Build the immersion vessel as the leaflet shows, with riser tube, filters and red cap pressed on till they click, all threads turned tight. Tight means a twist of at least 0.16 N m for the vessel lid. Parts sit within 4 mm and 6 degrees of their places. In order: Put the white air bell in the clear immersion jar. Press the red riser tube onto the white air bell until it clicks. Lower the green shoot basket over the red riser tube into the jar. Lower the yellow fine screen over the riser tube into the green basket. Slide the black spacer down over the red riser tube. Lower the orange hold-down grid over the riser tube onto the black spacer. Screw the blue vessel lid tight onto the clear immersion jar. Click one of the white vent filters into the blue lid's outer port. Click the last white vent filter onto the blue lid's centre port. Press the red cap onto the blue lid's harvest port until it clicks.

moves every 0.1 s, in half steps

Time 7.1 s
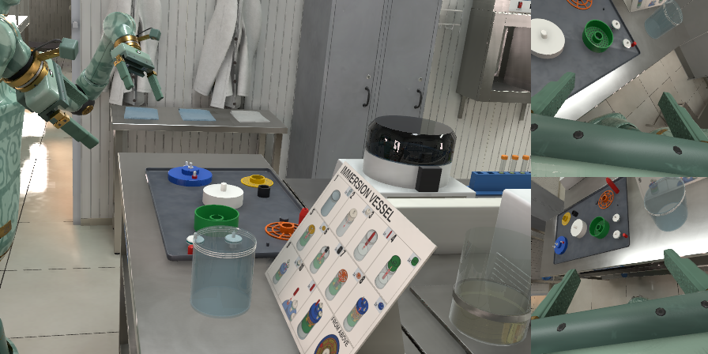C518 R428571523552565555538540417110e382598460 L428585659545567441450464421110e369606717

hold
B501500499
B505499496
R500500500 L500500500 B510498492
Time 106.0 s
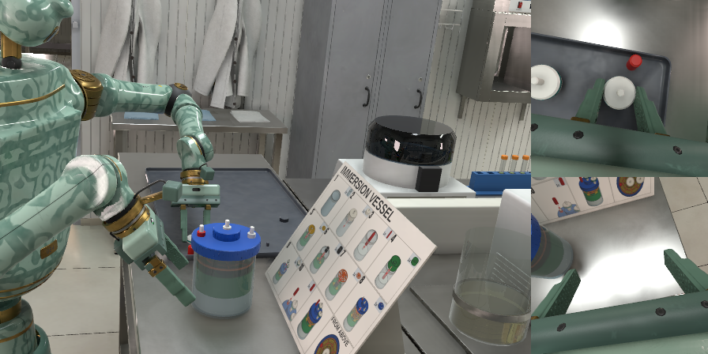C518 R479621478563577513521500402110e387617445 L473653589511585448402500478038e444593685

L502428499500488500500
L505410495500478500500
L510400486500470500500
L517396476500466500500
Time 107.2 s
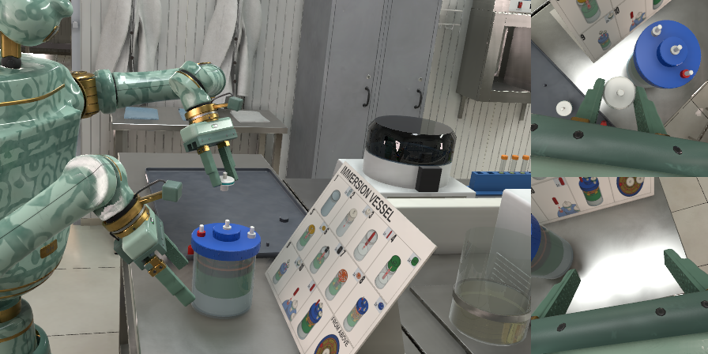C518 R479621478563577513521500402110e387616445 L490607560541585468439500421038e468572649

L542496418499474498500
L532498438499482498500
L519500468
L507502490500498500500
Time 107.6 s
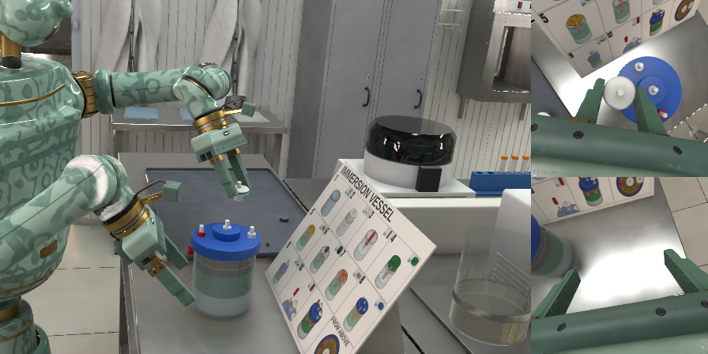C518 R479621478563577513521500402110e387616445 L497606547546585474451500413038e470569633

L502502501500500500500
L499500502
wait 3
L499500502
hold
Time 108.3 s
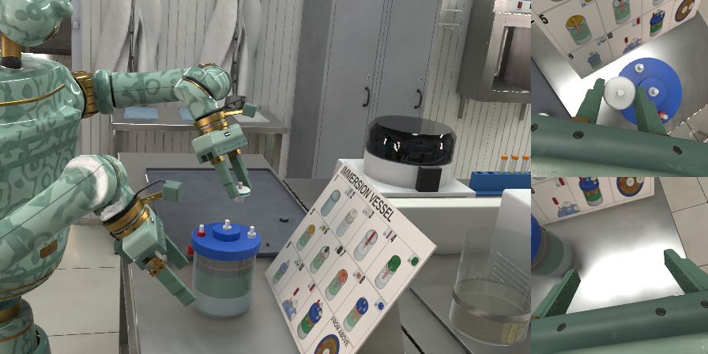C518 R479621478563577513521500402110e387616445 L497607547546585474451500413038e470570632

L498500501
hold
hold
L510498478
L524498453
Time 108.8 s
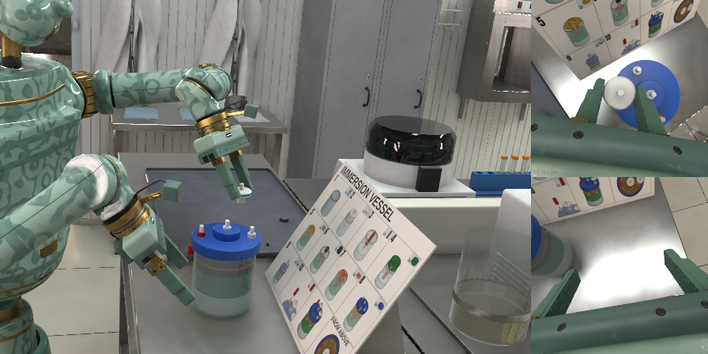C518 R479621479563577513521500402110e387616445 L498607544546585474451500413038e471570631

L530500438
L529504440
L522518460
L510530480
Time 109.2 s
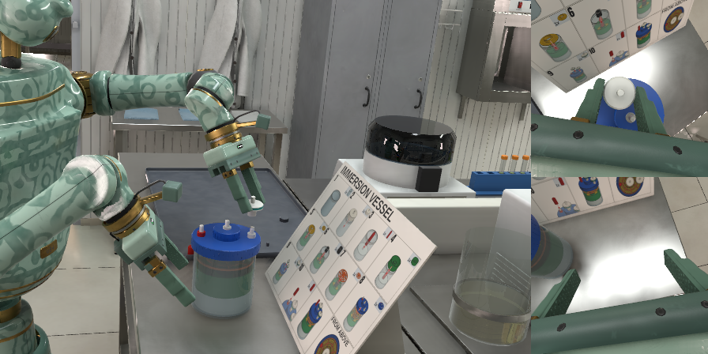C518 R479621478563577513521500402110e387616445 L504610533546585475451500413038e470571619

L504532493
L501528498
L498524499
L498524501
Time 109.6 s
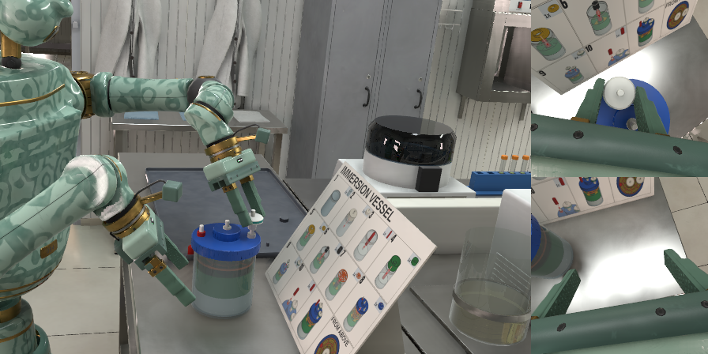C518 R479621478563577513521500402110e387616445 L504616533546585475451500413038e471575618

L498524501
L498524501
L498528501
L498536501
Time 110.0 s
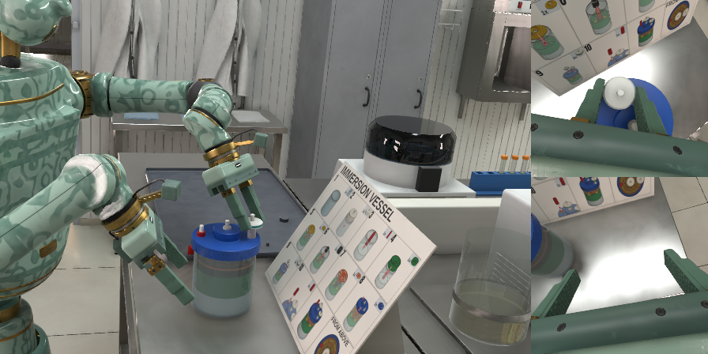C518 R479621479563577513521500402110e387616445 L504618533548583473451500413038e471577619

L498538501
hold
hold
L498526501
L498516501
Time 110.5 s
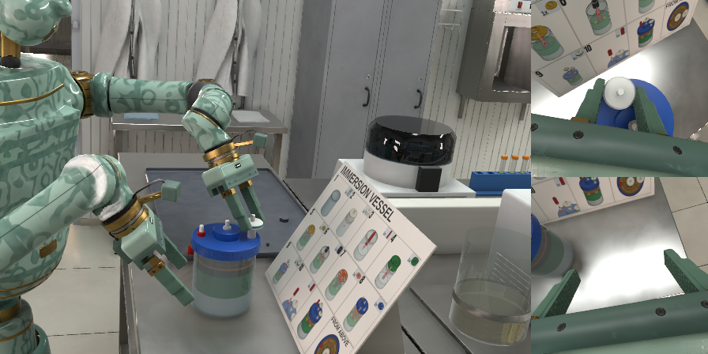C518 R479621478563577513521500402110e387617445 L504618533548583473451500413038e471577619

L498504501
L498496501
L498494501
hold
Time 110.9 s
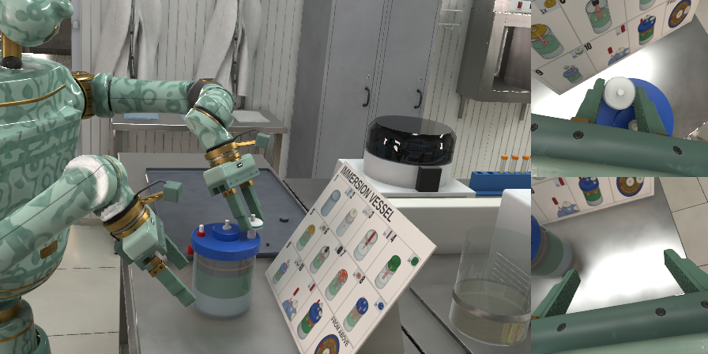C518 R479621478563577513521500402110e387617445 L504618533546585474451500413038e471576619

hold
L498494501
hold
hold
L498478499
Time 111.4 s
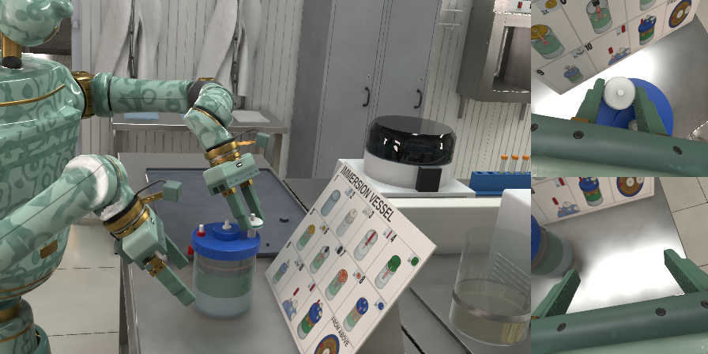C518 R479621478563577513521500402110e387616445 L504617533546585475451501413038e471576619

L498462499
L498452499
L498456501
L498468501
